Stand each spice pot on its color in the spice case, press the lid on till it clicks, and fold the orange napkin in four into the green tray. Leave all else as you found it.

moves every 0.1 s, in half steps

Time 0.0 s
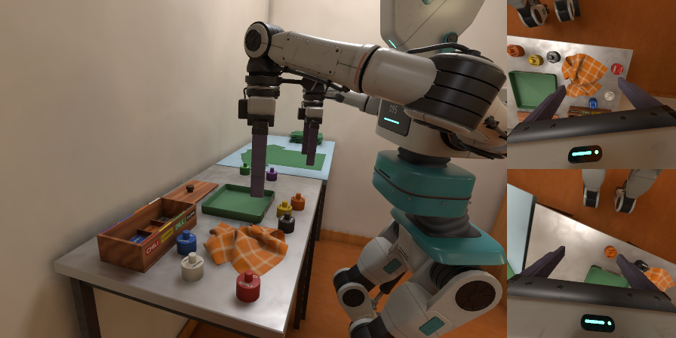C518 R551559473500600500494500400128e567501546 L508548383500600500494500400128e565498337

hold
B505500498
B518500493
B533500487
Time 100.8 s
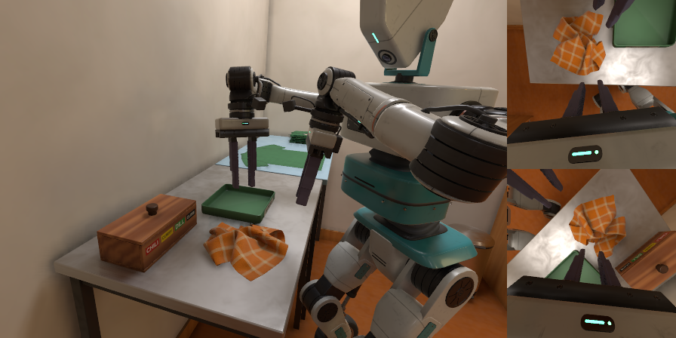C518 R497563415506599484407500463032e506506499 L531563397483598502515500599031e561516325

B532500494
B516500497
hold
hold
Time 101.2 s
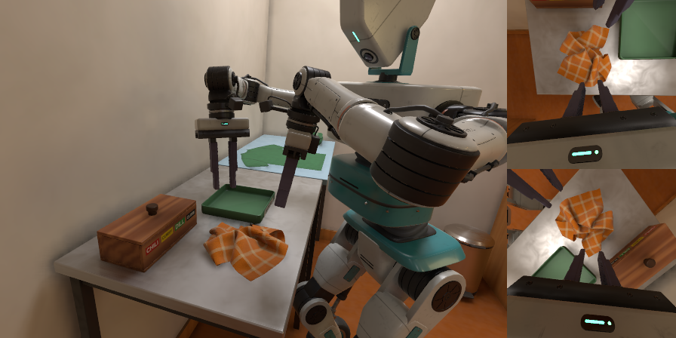C518 R488563413507599484407500464032e498506497 L522563395483599503517500599031e551516323

hold
hold
hold
hold
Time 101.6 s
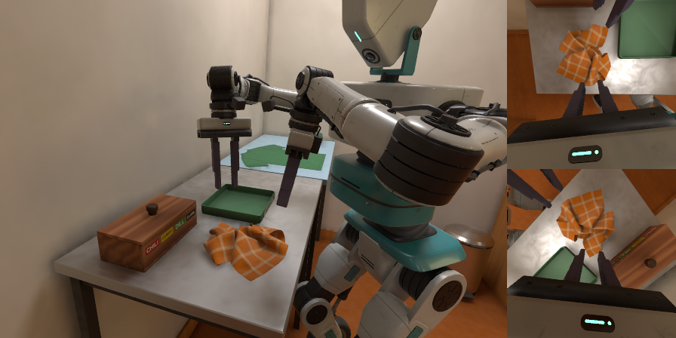C518 R488563414506599484407500464032e498506498 L522563395483599503517500599031e552516323

R500522498500502500497 L500522498500502500500
R497546496500504500496 L497546494500506500506
R497572492500506500500 L496572490500510500500
R496590490500508500500 L496590488500512500509
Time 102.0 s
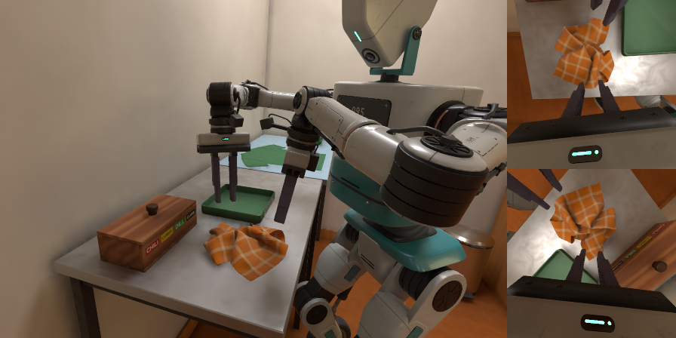C518 R488575412506599484405500468028e498510497 L522575394483599503522500598040e554521321

R497598492500508500500 L496596488500510500500
R497592494498508500500 L496590490500508502500
R500570498 L499568496
R500546500 L502544500
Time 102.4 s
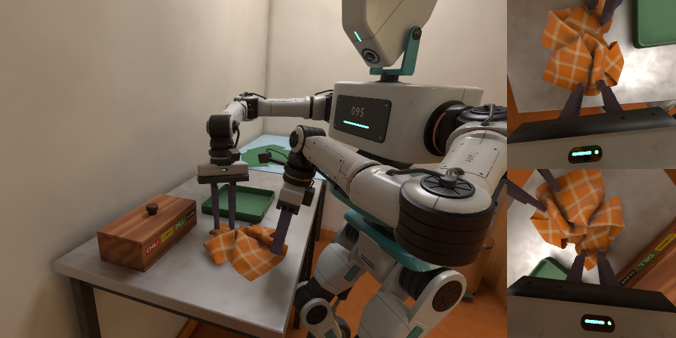C518 R487593411505598483404500472028e497520496 L521593392483598504527500596040e558531319

R500522500 L500522500500500500500
hold
hold
R500504500502500500497 L500504498500500500497
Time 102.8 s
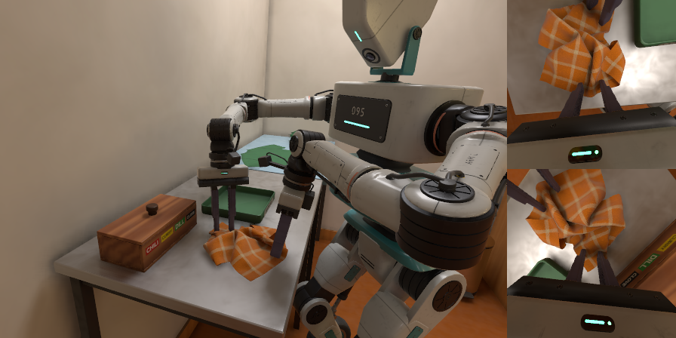C518 R487594411505598483404500472028e498521496 L521594392483598504527500596040e558533319

hold
R500504500500500500497
R500504502500500500497
L500506500500500498497
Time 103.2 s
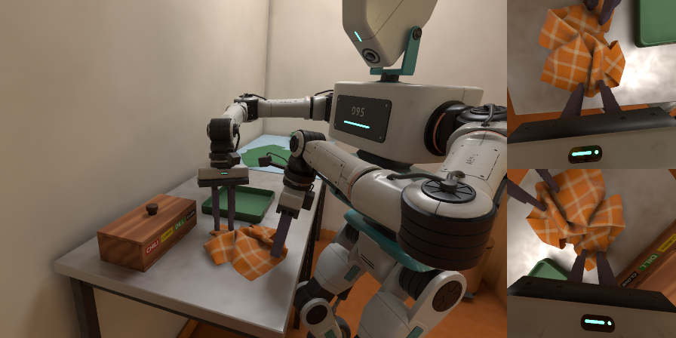C518 R487594411505598483404500472025e497521496 L521594392483598505527500596034e558533319

R500504502500500500497
R500504502500500500497 L500504500500500500497
hold
R500504500500500500497 L502504498500500500497
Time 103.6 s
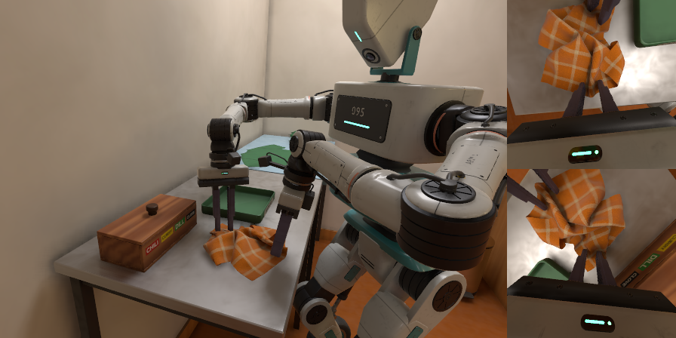C518 R487594411505598483404500472019e498521496 L521594392483598505527500596028e558533319

hold
R500504500500498500497 L500506500500498498497
hold
R498504502502500500497 L500504500500500500497
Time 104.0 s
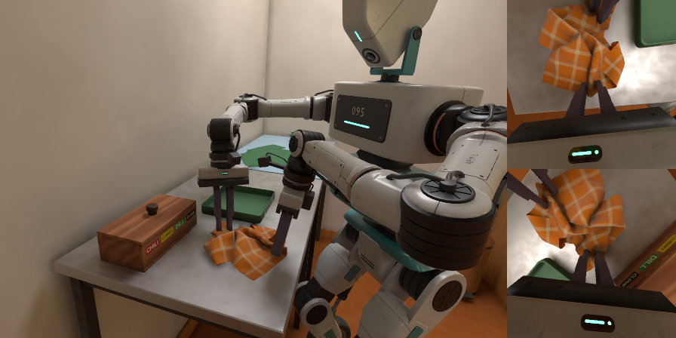C518 R487594411505598483404500471014e498521496 L521594392483598505527500596023e558533319

hold
R500504500500500500497 L500504500500500500497
hold
R500504502500500500497 L500506500500500500497
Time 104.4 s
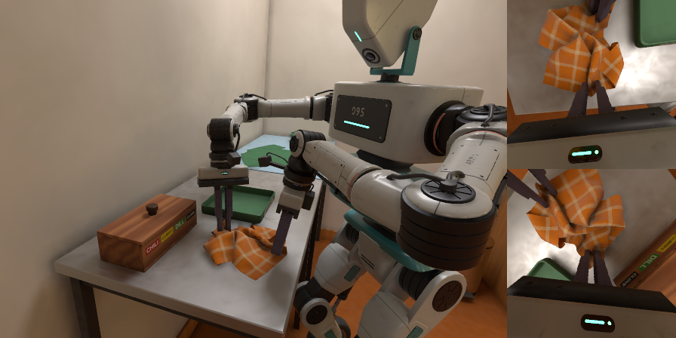C518 R487594411505598483404500472006e497521496 L521594393483598505527500596017e558533319

hold
R500504500500500500497 L502504498500500498497
hold
L500506498500500500497
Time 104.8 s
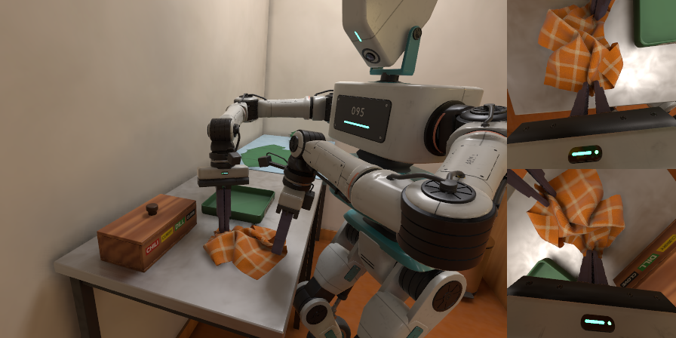C518 R487594411504598483404499472002e498521496 L521594392483598505527500596011e558533319

R500504502
L500504500500500500497
R500504502502500498506
L500506500500500498497
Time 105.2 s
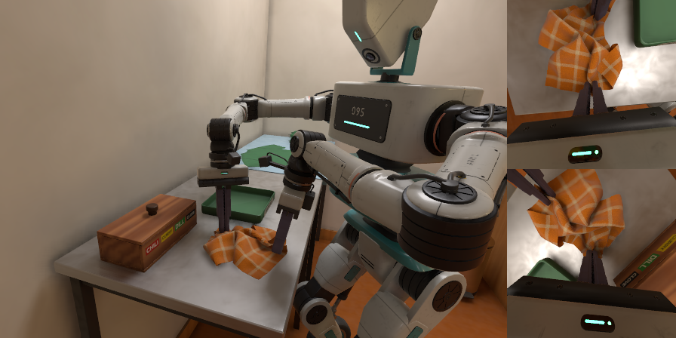C518 R487594411505598483404500472002e498521496 L521594392483598505527500596004e558533318

hold
L500504500
R500496500 L500496500
R500486500 L500486500
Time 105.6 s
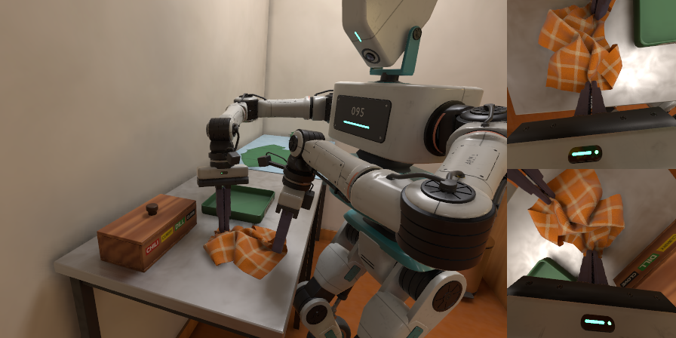C518 R487594411505599484404500472002e497521496 L521594392484599505527500596003e558533319

R500480500 L500480500500500500506
R500480500 L502480500500500500506
R500488500 L500488500
hold
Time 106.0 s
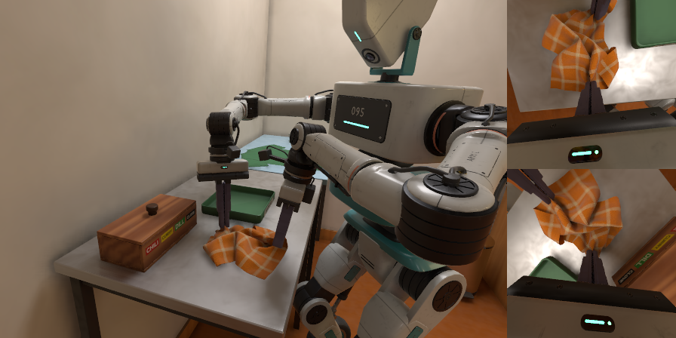C518 R487590411505599484404500472002e497519496 L521590392484599505527500596002e558531318

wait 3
R500500500
hold
hold
R500480500 L500480500
R500454500 L500456500
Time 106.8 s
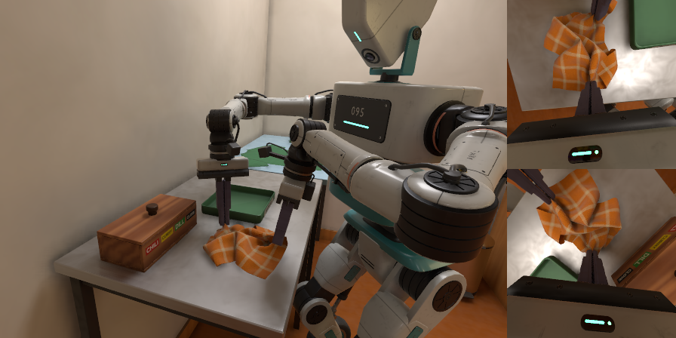C518 R487587411505598483404500472002e497518496 L521587392483598505527500596002e558530318

R498428502 L498430498498502500500
R499414504500502500500 L491412495498506500500
R496414511502504500500e503454506 L480412491498516498500
R491422518502504500500e506452509 L467424485497526496500
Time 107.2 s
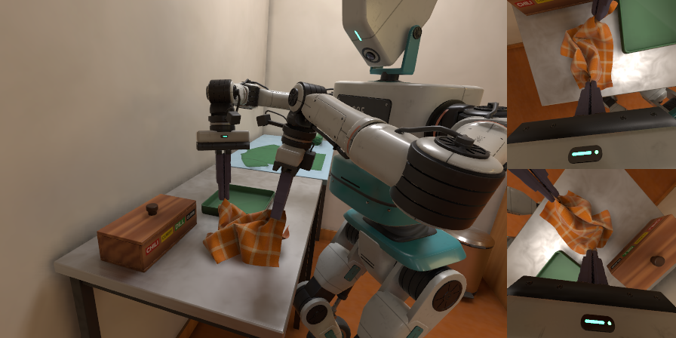C518 R487569413504599484404500473002e498510497 L518569391484599505536501593002e556521319

R487442520502506500500e506466513 L461444482497532496500
R487462522502508500500e504484512 L458460480498534498500
R489468522504506499500 L456466481496534499500
R489470522504506499500 L458470480496534499500
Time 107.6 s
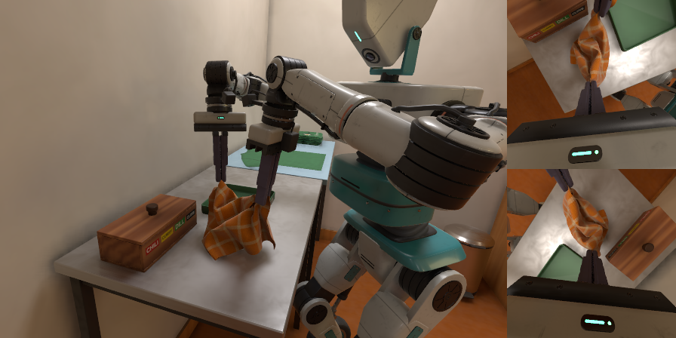C518 R484560418504599485402501478002e499504500 L509560387488599506559502581002e554515320

R487470522502508500500 L458470480498534498500
R487468522502508502500 L458470480498534498500e493468509
R489468522502506502500 L459470482498534500500e495460509
R489470522502506500500 L458468480498536500500e492468513
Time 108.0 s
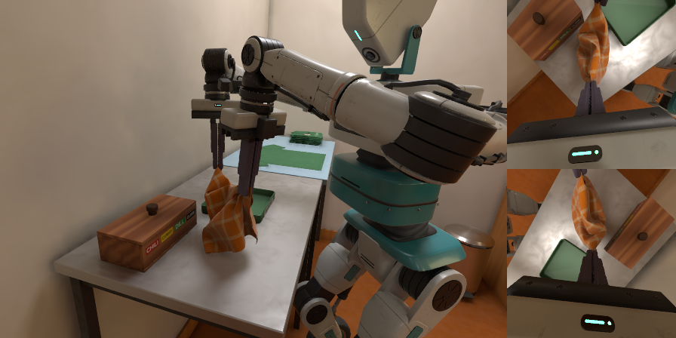C518 R481553423502599486401500484002e500501503 L500553382492599508578502563002e552509322

R487470520502506500500 L458470480498536500500e490480516
R487468522502506500500 L458470480500534500500e491470518
R489468522502508502500 L458468480500534500500e491464520
R489470522502508502500 L456466481500534500500
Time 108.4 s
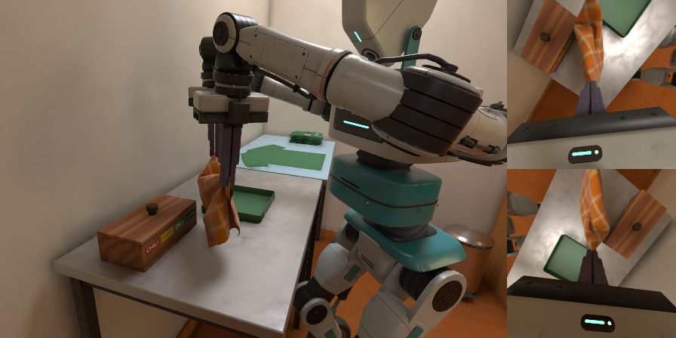C518 R479546428501599488401500489002e501498505 L490545378495599509592501540002e550503326

R489470522502506500500 L456470481498534500500
R487470522502506500500 L458472480498534500500e485474533
R489470520502506500500 L461470482500534500500e486466537
R491470520502506500500 L461470482500532500500e484472541
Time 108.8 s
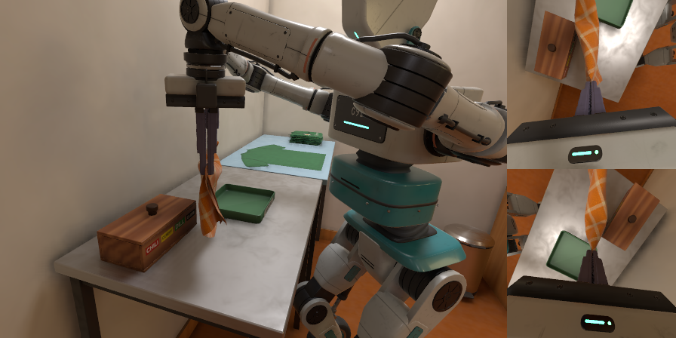C518 R476539432501599489400500494002e502495506 L481539374499599510599500515002e547497334

R490478516502506502500 L470478487500526500500
R494486511502504502500 L478486491500518502500
R497492505 L489492494
hold
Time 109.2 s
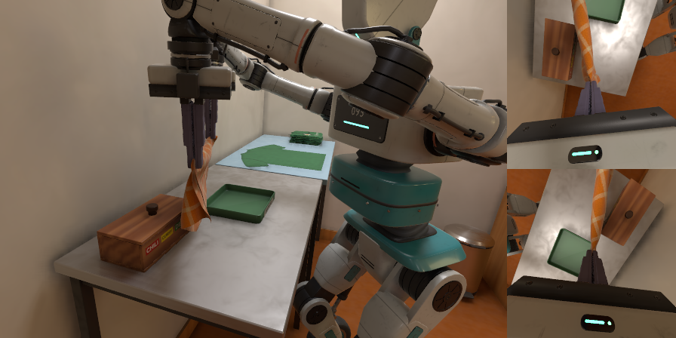C518 R475536434500599490400500496002e503493507 L477536372499599511600500504002e544494340

hold
hold
hold
hold
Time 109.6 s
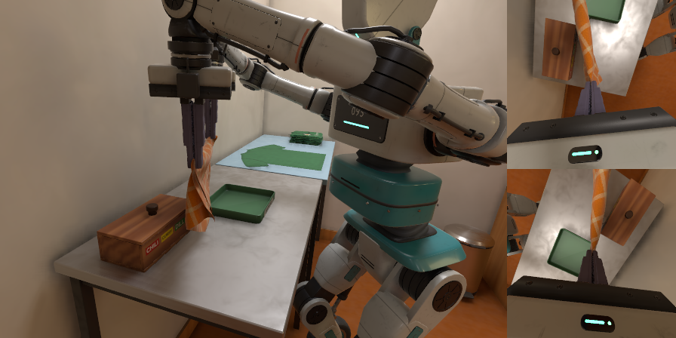C518 R475536434500599490400500496002e503493507 L477536372499599511600500504002e544494340

hold
hold
hold
hold
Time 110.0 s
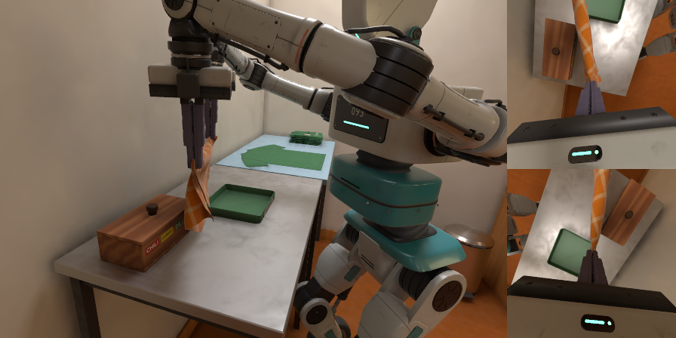C518 R475536434500599490400500496002e503493507 L477536372499599511600500504002e544494340

hold
hold
hold
hold
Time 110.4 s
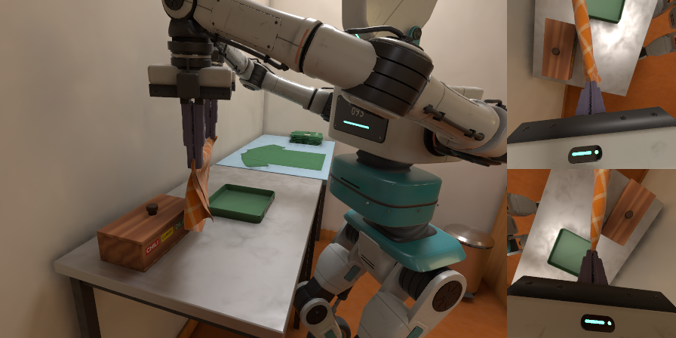C518 R475536434500599490400500496002e503493507 L477536372499599511600500504002e544494340

hold
hold
hold
hold
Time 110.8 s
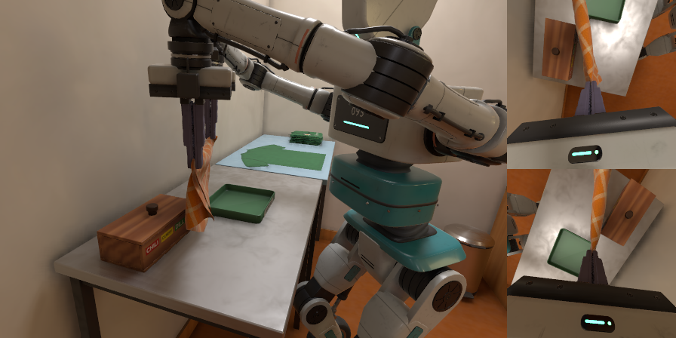C518 R475536434500599490400500496002e503493507 L477536372499599511600500504002e544494340

hold
hold
hold
hold
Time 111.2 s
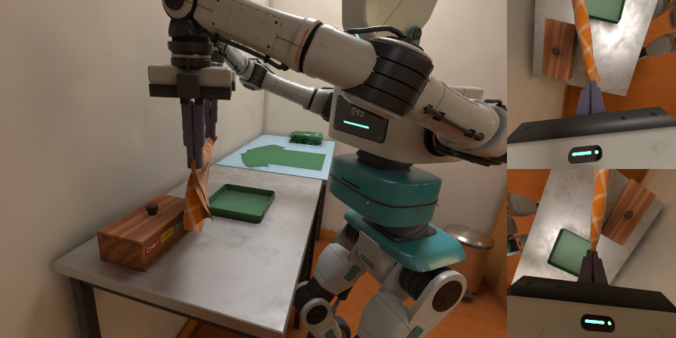C518 R475536434500599490400500496002e503493507 L477536372499599511600500504002e544494340

R504522499 L504522497500502500500
R510546496500502500500 L507546495
R519566491500504498500 L511566492500504498500
R530576487500506498500 L519576489500506498500
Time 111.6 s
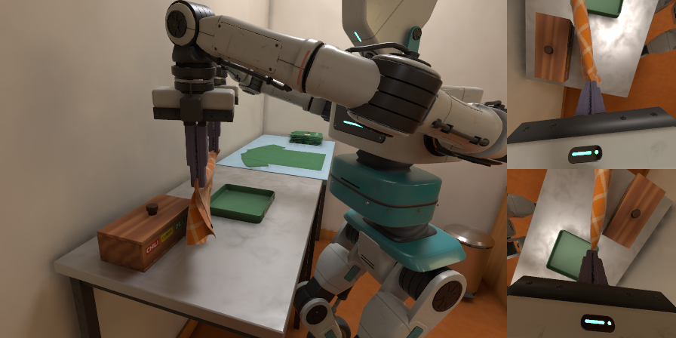C518 R478547433501600490400501498002e502497508 L479547371500599510600500501002e545499335

R552572482498510498500 L532572483500508498500
R575558476497512496500 L547558476499512496500
R591548473499514494500e498508498 L555548475499516494500
R595544471499516492500 L557544475499518494500
